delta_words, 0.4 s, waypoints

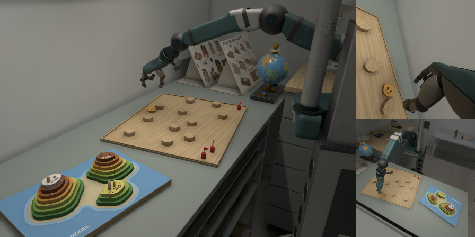R -98 411 1280, 0 94 35, -100 0 1, 34, tips 15 13 124, 15 81 126, 7 44 74. Base. Camera 541, 1 40 91, 100 -3 0

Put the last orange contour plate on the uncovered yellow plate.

R up 1 tipaway 0 close 1t500500500i500501500 B525500521
